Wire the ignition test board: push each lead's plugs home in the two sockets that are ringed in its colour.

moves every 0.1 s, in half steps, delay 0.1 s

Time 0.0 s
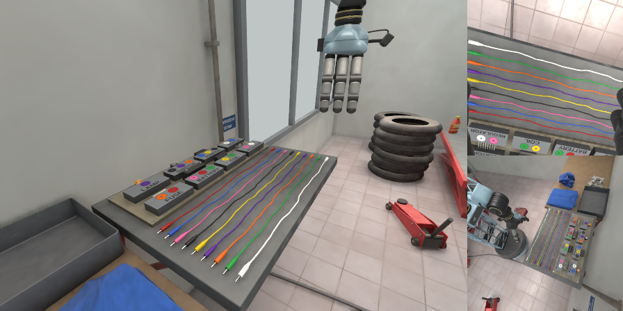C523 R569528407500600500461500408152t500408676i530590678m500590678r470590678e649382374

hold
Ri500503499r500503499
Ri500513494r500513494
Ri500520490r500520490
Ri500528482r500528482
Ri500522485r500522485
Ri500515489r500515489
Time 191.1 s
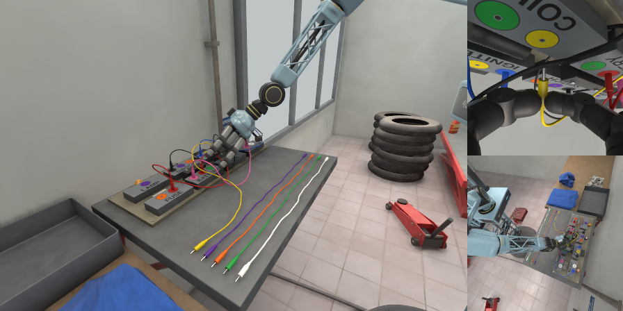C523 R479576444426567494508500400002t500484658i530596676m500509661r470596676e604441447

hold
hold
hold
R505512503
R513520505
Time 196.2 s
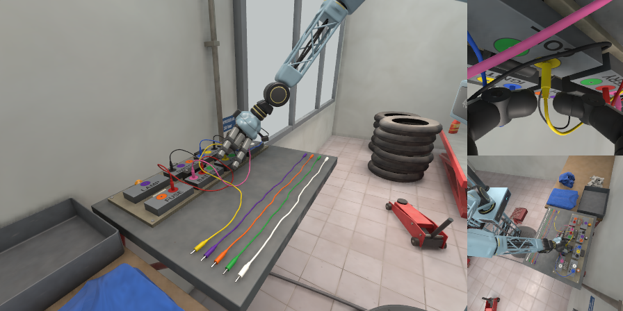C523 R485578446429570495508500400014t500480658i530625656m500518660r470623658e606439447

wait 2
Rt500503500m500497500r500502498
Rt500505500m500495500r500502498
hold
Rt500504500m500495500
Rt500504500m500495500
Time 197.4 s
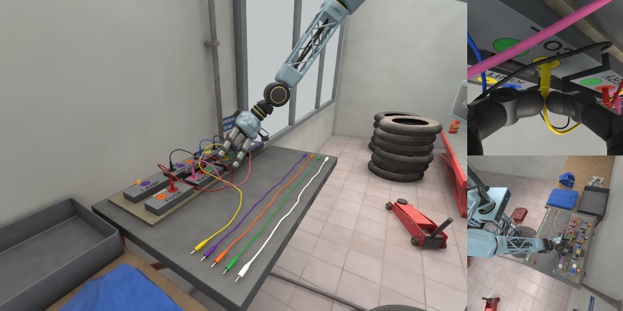C523 R485578446429570495508500400000t500487658i530625657m500510661r470622660e606439447

Rt500516489i500491508m500475482r500492506
Ri500492507m500474482r500491507
R501502498t500513492i500491507m500479486r500492506
Rt500512493i500492506m500481488r500492505
Rt500514491m500478485r500493504
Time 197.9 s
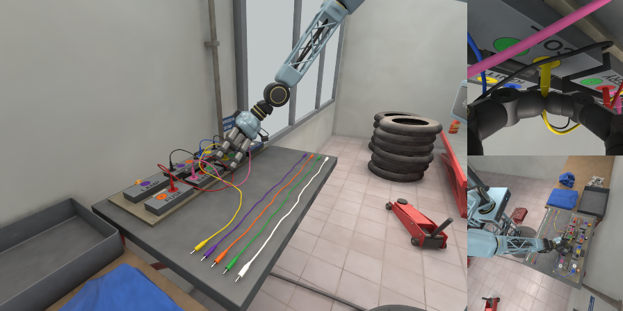C523 R485578446429570495508500400000t500488657i530612668m500508660r470611668e606439447

R501506498t500516489m500475482r500495503
R500508500t500518488m500472479r500493504
R500512500r500493504
R498518499t500518488m500472479r500496502
R499522497t500519487m500471478r500498501e493516505
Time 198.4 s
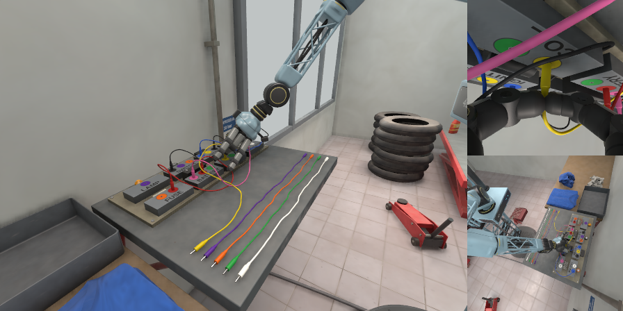C523 R485578446429570495508500400000t500488657i530608670m500508659r470601674e605439447

R498526499r500498500
R500532500
R500536500t500519488m500470478r500497501
R500538500r500497501
R500538500
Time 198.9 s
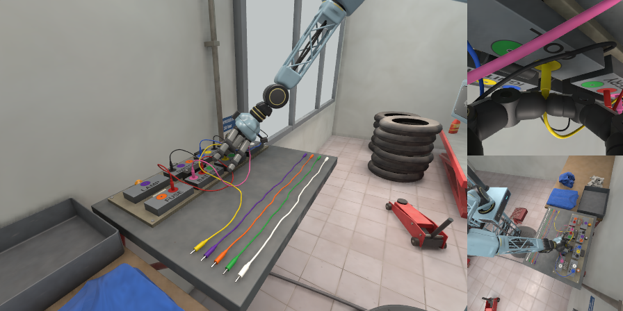C523 R484579446429570495508501400000t500489655i530608670m500508657r470598675e604440447

hold
hold
hold
R502526501t500518490m500470481
R503518499t500511495i500504497m500479489r500507497
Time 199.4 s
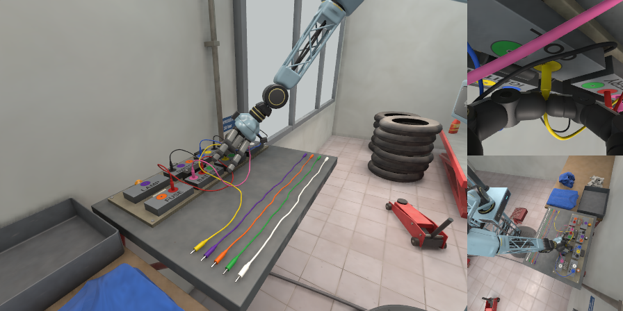C523 R484579446429570495508501400000t500489654i530608670m500509656r470595675e603440447

R504508500t500498501i500505496m500498499r500519489
R503502502t500488503i500513490m500512503r500523486
R503502502t500486503i500514489m500515503r500520487
Rt500486503m500515503r500514489
R498500499500500500500t500493502i500508493m500508502
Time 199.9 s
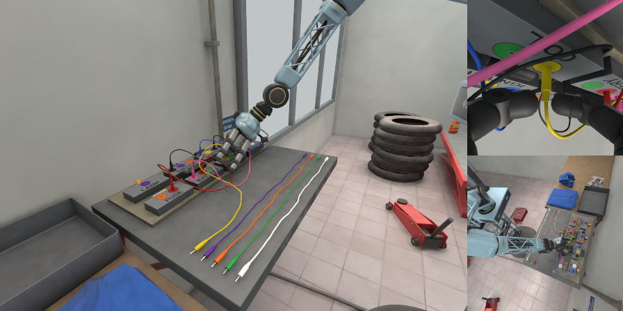C523 R485579446429571495508500400016t500479657i530619662m500519659r470619661e605440447

R498496499t500498500m500502500
R503480499m500499500
R506458501i500502498
R502430501500500504500t500501500
R490408501499500511500
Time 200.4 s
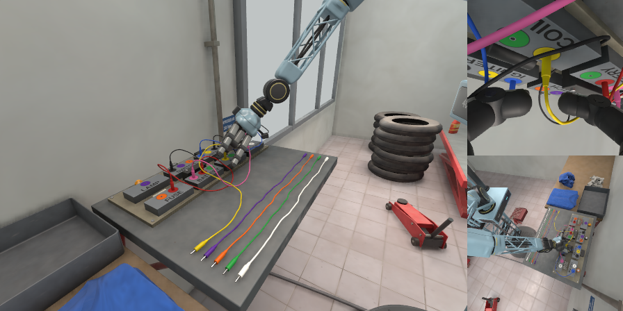C523 R485573446429571495507500400024t500475657i530623659m500523660r470624657e607437447

R469398498498500520500i500503497
R454396492497498526500i500503497e551508511
R447408468498492520500e551528520
R455426442498484508500
R472460411499476490500
